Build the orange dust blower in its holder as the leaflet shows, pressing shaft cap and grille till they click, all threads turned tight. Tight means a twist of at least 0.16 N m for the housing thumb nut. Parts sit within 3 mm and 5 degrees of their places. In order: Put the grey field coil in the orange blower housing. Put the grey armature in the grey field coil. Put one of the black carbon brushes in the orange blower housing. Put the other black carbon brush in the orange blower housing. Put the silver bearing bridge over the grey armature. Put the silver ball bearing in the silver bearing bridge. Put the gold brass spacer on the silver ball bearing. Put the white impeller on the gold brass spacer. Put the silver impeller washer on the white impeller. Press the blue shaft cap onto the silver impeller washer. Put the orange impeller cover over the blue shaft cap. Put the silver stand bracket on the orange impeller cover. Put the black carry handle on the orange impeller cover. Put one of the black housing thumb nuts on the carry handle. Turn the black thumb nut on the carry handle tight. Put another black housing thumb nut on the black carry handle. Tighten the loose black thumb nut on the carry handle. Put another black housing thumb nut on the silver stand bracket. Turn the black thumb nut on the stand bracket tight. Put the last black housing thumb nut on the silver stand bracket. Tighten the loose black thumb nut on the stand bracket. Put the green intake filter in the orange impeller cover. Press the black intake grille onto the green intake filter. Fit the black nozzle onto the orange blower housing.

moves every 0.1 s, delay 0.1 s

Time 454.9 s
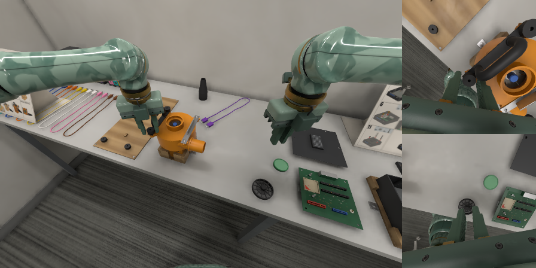C548 R549581317501600501599499517014e612522283 L457590333499600500593501536029e396529295 E500548

L500499500500518500500
L500500500500540500500
L500500499500549500500
L500500499500551500500
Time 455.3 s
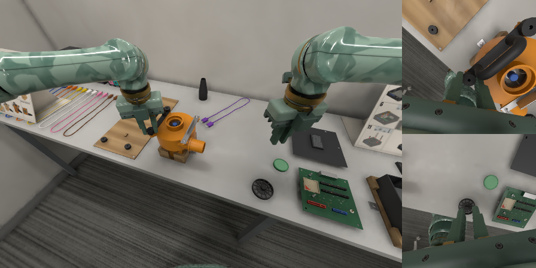C548 R549581317501600501599499517014e612522283 L457590333499600500600501503023e396533295 E500548

L501500499500550500500
L501500499500551499500
L501500499499551499500
L501500499499547500500e501517501
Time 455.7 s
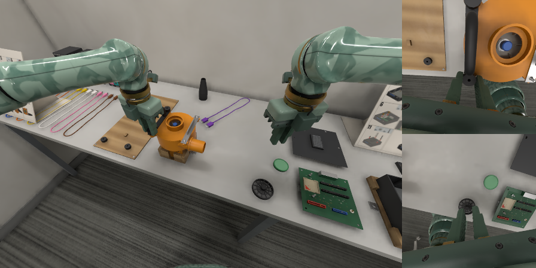C548 R549581317501600501599499517014e612522283 L457590333499600501576501434023e395538295 E500548

L501500499500531500500
hold
hold
hold
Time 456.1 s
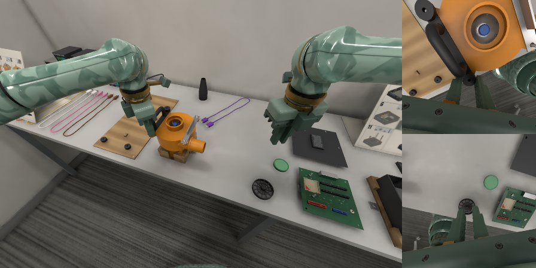C548 R549581317501600501599499517014e612522283 L457590333499600500547501412023e396541295 E500548

L501500499500479499510
L501500499500459500506
L501500499500450500500
L501499500500450500500
